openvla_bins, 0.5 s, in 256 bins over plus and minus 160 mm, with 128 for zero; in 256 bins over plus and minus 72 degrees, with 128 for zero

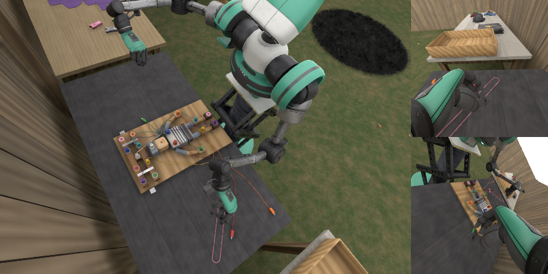R -315 -353 941, -23 60 77, 83 54 -17, 11, tips 22 31 124, 21 63 126, 5 50 120, -9 33 67, -20 34 60. L 45 313 772, -41 74 53, -79 -58 20, 8, tips 22 -31 125, 21 -64 125, 5 -45 116, -9 -33 67, -20 -34 60. Base. Camera 928, 12 -46 -88

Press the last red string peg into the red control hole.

128 128 128 128 128 128 30 128 128 128 128 128 128 128 128 128 128 128 128 128 128 128 189 143 133 125 108 98 23 128 128 128 128 128 128 128 128 128 128 128 128 128 128 128 128 128 128
